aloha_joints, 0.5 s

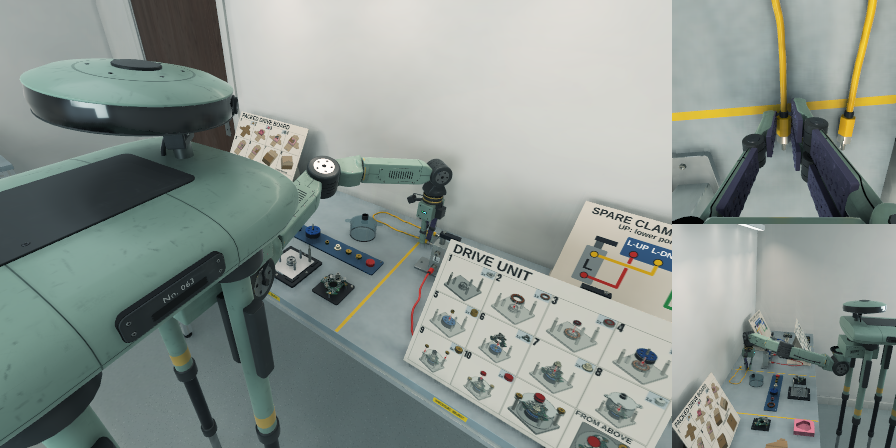R joints -8 106 104 63 69 86 -130, 824 -248 20, 0 0 -100, 98 -20 0, 14. Torso joints 616. Base. Camera -143 -449 681, 72 42 -55, 51 -86 2
[-0.139, 1.858, 1.811, 1.091, 1.206, 1.500, -2.274, 0.12, 0.616, 0.000, 0.000, 0.000]

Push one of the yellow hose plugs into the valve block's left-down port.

[-0.133, 1.876, 1.779, 1.049, 1.191, 1.565, -2.078, 0.06, 0.616, 0.000, 0.000, 0.000]
